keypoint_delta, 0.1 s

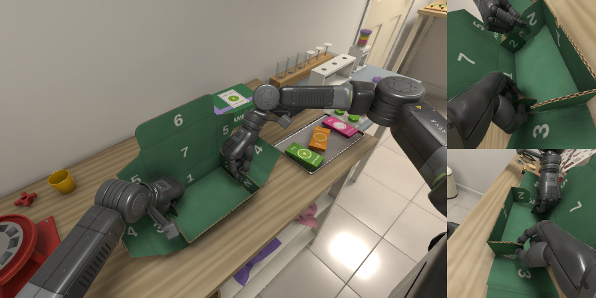R 32 524 429, 11 97 -20, -88 0 -48, 0, tips 17 47 122, 23 58 124, 5 41 64, -10 38 59, -21 38 54. L -165 553 345, -19 97 13, -56 0 -83, 0, tips 15 -35 107, 19 -49 108, 7 -45 59, -10 -43 56, -22 -42 50. Base. Camera 585, -3 70 71, 100 4 0

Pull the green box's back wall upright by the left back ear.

R500501500499499501499500501t504516492i498487495m500499501r500500500l500500500 L497512500503501497503501497t505480488i504515488m500501503r500500500l500500500 B500500500
